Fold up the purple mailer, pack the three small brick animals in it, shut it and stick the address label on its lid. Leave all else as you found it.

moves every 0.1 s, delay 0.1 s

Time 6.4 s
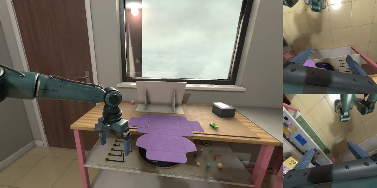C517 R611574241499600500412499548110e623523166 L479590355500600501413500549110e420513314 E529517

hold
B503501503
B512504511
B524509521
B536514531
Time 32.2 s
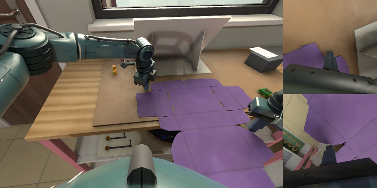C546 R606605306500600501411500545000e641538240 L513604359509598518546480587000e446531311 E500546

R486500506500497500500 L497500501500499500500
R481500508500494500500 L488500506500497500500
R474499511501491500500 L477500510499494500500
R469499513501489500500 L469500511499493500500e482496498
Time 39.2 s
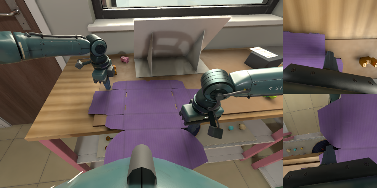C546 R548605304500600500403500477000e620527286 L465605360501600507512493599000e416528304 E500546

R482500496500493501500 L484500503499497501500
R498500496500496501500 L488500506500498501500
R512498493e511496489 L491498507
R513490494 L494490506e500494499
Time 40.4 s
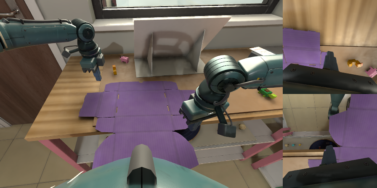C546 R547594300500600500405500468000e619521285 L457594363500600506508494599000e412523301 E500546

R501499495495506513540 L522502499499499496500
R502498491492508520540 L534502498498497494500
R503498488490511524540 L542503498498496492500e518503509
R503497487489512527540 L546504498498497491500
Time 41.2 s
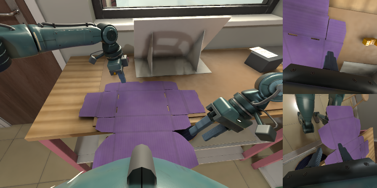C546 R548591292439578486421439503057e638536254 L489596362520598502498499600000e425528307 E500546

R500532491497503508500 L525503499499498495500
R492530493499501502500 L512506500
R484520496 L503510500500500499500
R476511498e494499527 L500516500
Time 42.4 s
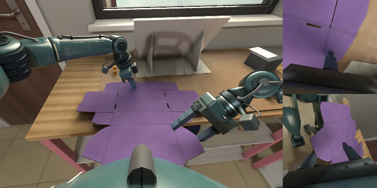C546 R535583290431567474428434521080e635535263 L498604362526597501496500600000e431535310 E500546

R499456517494500501500e495484510
R499456519497500501500e493485511
R499458521e492484511
R499460524e490484513
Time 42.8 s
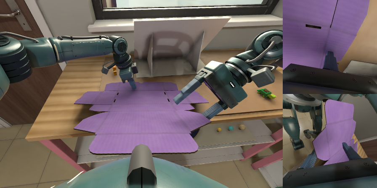C546 R535565298430565469428435526080e633529268 L498605362526597501496500600000e431535310 E500546

R499461527
R499463530
R499467531
R498474527
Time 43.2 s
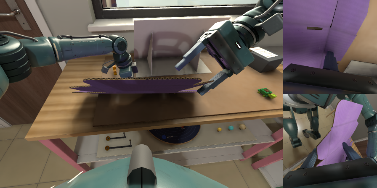C546 R534550308431565469428435526080e628522274 L498604362526597501496500600000e431535310 E500546

R499483520
R500497505
R500511490
R500523479
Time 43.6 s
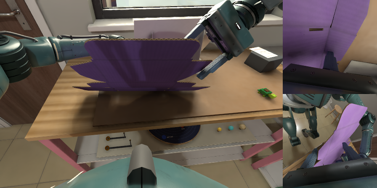C546 R534544314431565469428435526080e624520279 L498604362526597501496500600000e432535310 E500546

R501532473e514510482
R501537472
R501538474
R501541476499500500500
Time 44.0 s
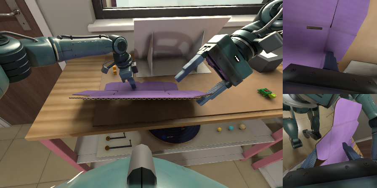C546 R534557302430565469428435526080e630524272 L498604362526597501496500600000e432535310 E500546

R501542479
R501543482503500500500
R504541485505500500500e506511487
R518527492504500500500
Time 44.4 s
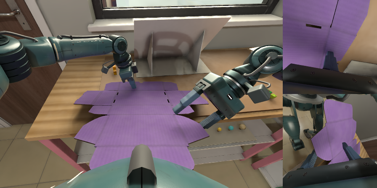C546 R535575293430565471429434524079e634532266 L498604362526597501496500600000e431535310 E500546

R533511499
R536499505
R529491511
R513479524501499499500 L500505500
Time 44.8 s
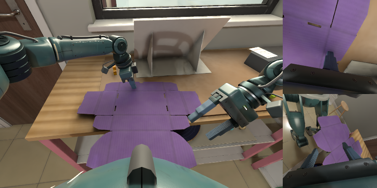C546 R547579293430566473429433523079e638535255 L498605362526597501496500600000e431535310 E500546

R496473534502500497500 L500501500
R480486537509501491500e485480537 L500497500
R470506534516501484500e480477542 L500492500e500494499
R464519532521501479500 L500487500e499490499
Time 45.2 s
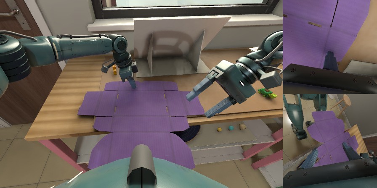C546 R546572304434571477425437519079e635530263 L498604361526597501496500600000e431534309 E500546

R462525531524502477500 L500485501500500499500
R461526531525502477500 L496485508499500496500
R461525532526502477500 L492486517498500493500
R461525532526502477500 L490492523497500490500
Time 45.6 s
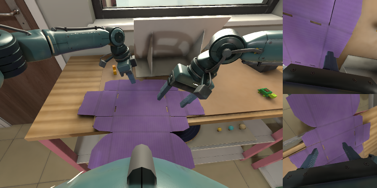C546 R530581318461592506408461502079e619519284 L497598363528596500496501600000e431531309 E500546

R462523530525502477500 L489496527497500488500
R467523525521502481500 L489500526497499489500
R475525519517501486500 L491504522498499491500
R487528510510500493500e461509514 L496512513499500494500
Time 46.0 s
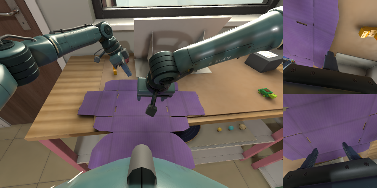C546 R513593331494591542400495496079e587510302 L492596375544590496496507600000e434538310 E500546

R496528503 L499518505
R500524500 L500517501
R500518500500500500500 L500513500
R500509500
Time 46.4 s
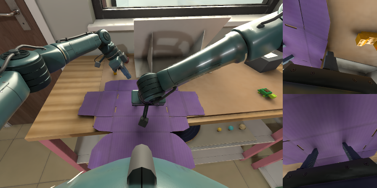C546 R511604333498588547400499496079e576516307 L491603377547588495496508600000e437544310 E500546

L500503501
hold
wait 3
L499501501
hold
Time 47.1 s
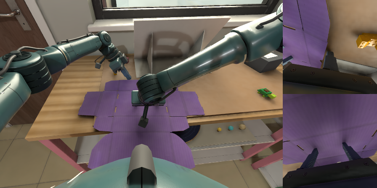C546 R511604333498588548400500496079e576516307 L491604377547588495496507600000e438544311 E500546

hold
hold
L500502498500501500500
L501500493500502500500
L501495490500502500500
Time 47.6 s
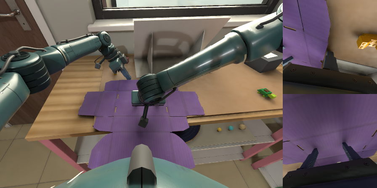C546 R511604333498588548400500496079e576516307 L491604376547588495497507600000e437544310 E500546

L501488489500502500500e484487497
L501483485
L501482481
L501484477
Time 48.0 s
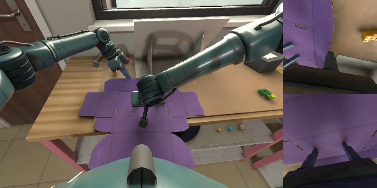C546 R511604333498588548400500496079e576516307 L491599372547588496498506600000e430541309 E500546

L501488473
L500494470
L500501469
L500506471e481494491
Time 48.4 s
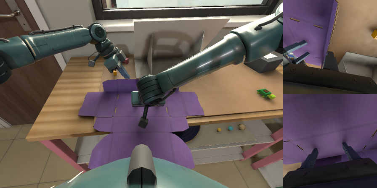C546 R511604333498588548400500496079e576516307 L491592361547588496499506600000e420536306 E500546

L500510473e484495492
L500516475e486504493
L500520478e491507496
L500521484
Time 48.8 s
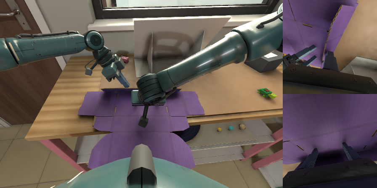C546 R511603333498588548400500496079e576515307 L491594350548588495499506600000e412534302 E500546

L500518490
L500516493
hold
hold
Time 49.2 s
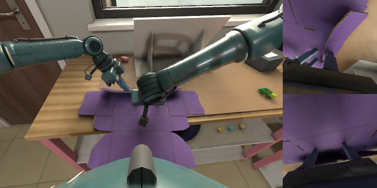C546 R511603333498588548400500496079e576515307 L491596348548587496499505600000e409534301 E500546

hold
L500512496498501502500
L500512496
hold
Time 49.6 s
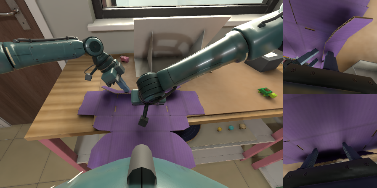C546 R511602333498588548400500496079e576515307 L491596348548588496499505600000e410535301 E500546

hold
hold
hold
hold
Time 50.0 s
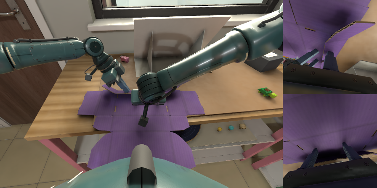C546 R511602333498588548400500496079e576515307 L491596347548588496499506600000e410535301 E500546

hold
R498497499498501500500 L500513496
R497487499498502500500 L500516495
R498486500e507505501 L500516496
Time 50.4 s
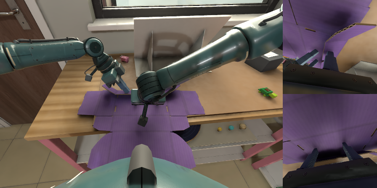C546 R510601333498588547400500497079e576515307 L492597347548588495499506600000e410535301 E500546

R500495500500501500500e515528506
Re517540506
R501502501e516541503
Re512542501
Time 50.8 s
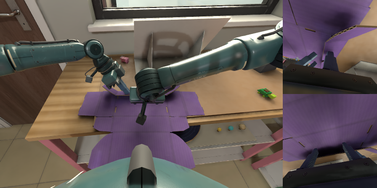C546 R510599333499588547400499498079e581524308 L492598347548588496499506600000e409535301 E500546

R501502500499500499500e509543500 Le501505502
Re505542498
Re503541496
R500501501e502543493
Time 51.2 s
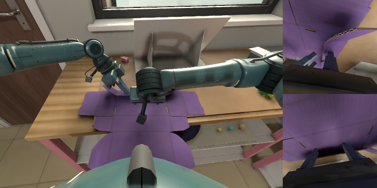C546 R510599333499588547400500498079e586542308 L492598347548588495499506600000e409535301 E500546

R501502501e499543491
Re497540490
R500502500e493539489
Re491537488
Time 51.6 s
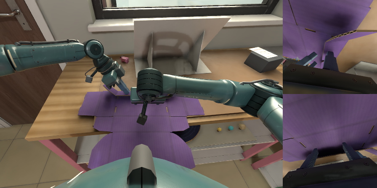C546 R510599333499588547400499499079e586561305 L492598347548588495499506600000e409536301 E500546

R499502500e488536486
R501501499499500500465e490533485
R509493491496498507500e512516487
R519485481492495515500e538501486
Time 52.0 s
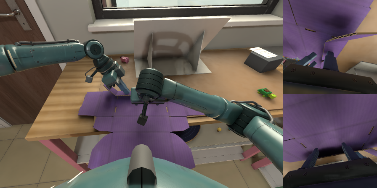C546 R511599332497589546400498498071e581577299 L492598347548588495499506600000e410536301 E500546

R529488473488492522500
R536494466486489526500
R539496463485488528500
R540495462484488529500
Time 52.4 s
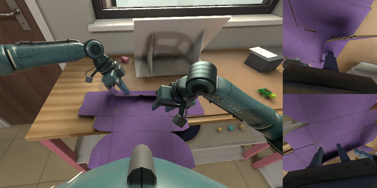C546 R524594319462588527407464488044e604579285 L491598347548588495499506600000e409536301 E500546

R540494462485487529500e559483422
R540492463485488529500
R538493464485489527500
R536496466487490525500e522469449
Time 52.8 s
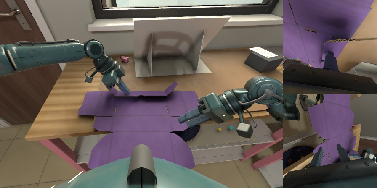C546 R542591302426568498433427487044e631572253 L491598347548588495499506600000e409536301 E500546

R527511470491492519500e507492459
R514529473494495512500e493520466
R501535478e484536472
R491531484e483533481
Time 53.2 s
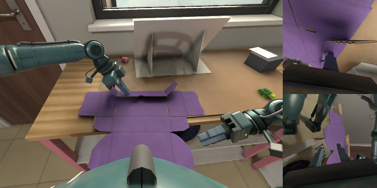C546 R552598289413547484454412490044e635568234 L492599346548588495499506600000e410536301 E500546

R481519492e487522496
R474507498
R471501501
R471500501499500500500
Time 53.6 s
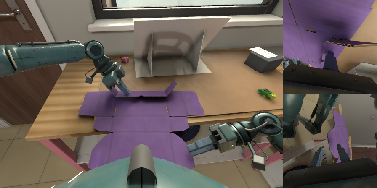C546 R543604286413547483454412491044e629579230 L492599346548588495499506600000e410536301 E500546

R472490502492504502500
R476478504484509505500
R480472507479513507500
R482471509477514507500
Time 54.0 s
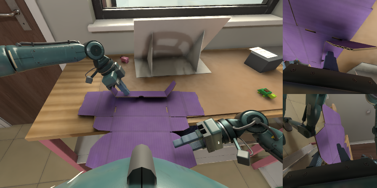C546 R532598287410540484458410509045e625585236 L491599346548588495499506600000e410536301 E500546

R487472512476512507500
R491473516475509508495
R496475519475507510500
R500478520476507511495
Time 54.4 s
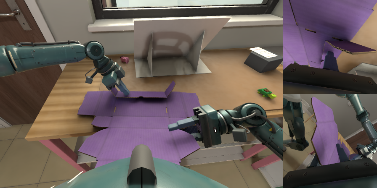C546 R527586293404525486472416547040e623587240 L491599346547588494499507600000e410536301 E500546

R502481521476510510500
R502483522477512507495
R502486524477514504500
R502488525477514501494
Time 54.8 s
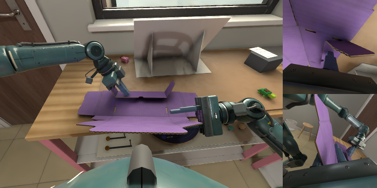C546 R528578301401509495491437577032e622588242 L491600346547588494499507600000e410536301 E500546

R502490525476511498500
R501492527474507494495 L500509499
R500494528474504492500
R501496528474503492500
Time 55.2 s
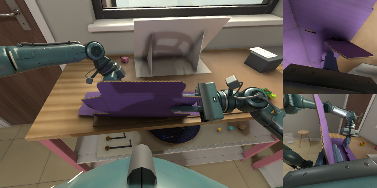C546 R528573312401515504499470595021e625583248 L492600346548588495499506600000e410536301 E500546

R501499523478502493500
R501500517483502495479
R501501506491501497500
R500501494
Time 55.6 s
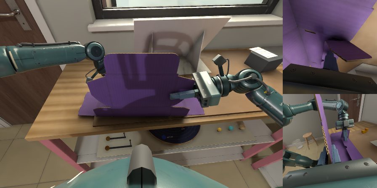C546 R528573320403524500500497600012e624578261 L492600346548588495499506600000e410536301 E500546

R500504492 L499503501
R500508497 L499496504
R500509500 L500488511
L500482519
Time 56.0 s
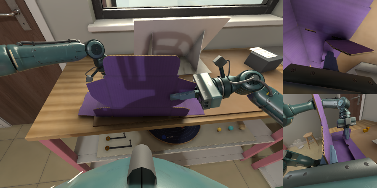C546 R528573318403525500500499600002e625577260 L492598347547588494499507600000e410536301 E500546

L500483527
L500488531500501500500
L496494532501504500500
R500509501 L489499532504509501500
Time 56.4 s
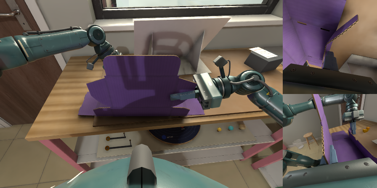C546 R528573318403525500500499600002e625577260 L491592357547588494500507600000e416535304 E500546

L486503523508519502500e517500506
L486506511513530504500
L487506505516536505500
L487506504516537505500
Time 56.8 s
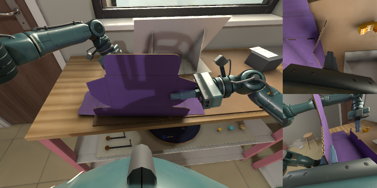C546 R528572318403525500500499600002e625577260 L485592366540591492535493594000e424535307 E500546

L486507505516537505500e502500502
L486507505515537505500e500498500
L487506505516538505500e497498499
L487507505516538505500e494500498
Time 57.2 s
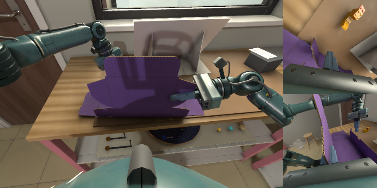C546 R528573318403525500500499600002e625577259 L479596368529596494580480557000e424537308 E500546

L487507506515536504500e492500497
R500509501499500499500 L486509506514534504500e491500497
L488513504509523503500
L490516502504510501500
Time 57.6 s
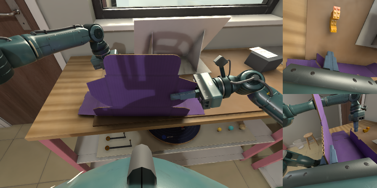C546 R528572318403525500500499600002e625577260 L473598370521598503598479504000e421536306 E500546

L494513501
L497506501
hold
hold
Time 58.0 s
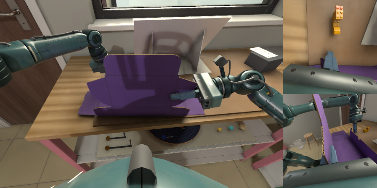C546 R528572318403525500500500600002e625577260 L471602370521598504598479499000e419538306 E500546

L496501497495500502500
R500509502 L491500492489500503500
L489501483483500505500
L489501474481501508500
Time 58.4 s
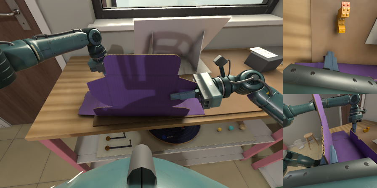C546 R528572318403525500500500600002e625577260 L469602369519598496598481501000e421538306 E500546

L492501469487502510500
L497500468495502510500e487491494
L504501469502501508500e481489492
L511501472508501506500e483488493
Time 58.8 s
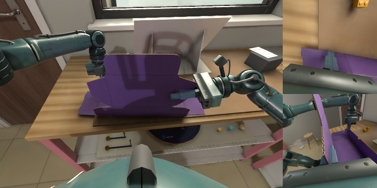C546 R528572318403525500499500600002e625577260 L466602354504598479600496501000e421537306 E500546

L518502477514500504500
L524501483519500502500
L530501490520500500500
L533501498518500500500
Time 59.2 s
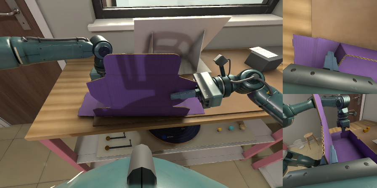C546 R528572318403525499499500600002e625577260 L475602345499600502600501501000e414531303 E500546

L533501508511501500500
L529501515
L521501517
L513498515
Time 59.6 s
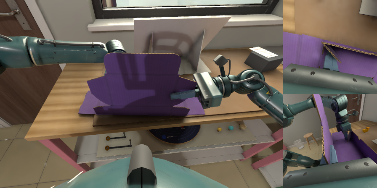C546 R528572318403525500500500600002e625577260 L488602348500599516600500500000e421531306 E500546

L504488507
L498477498e495486497
L493463493500500498500e485479492
L487457490499500496500e477480488
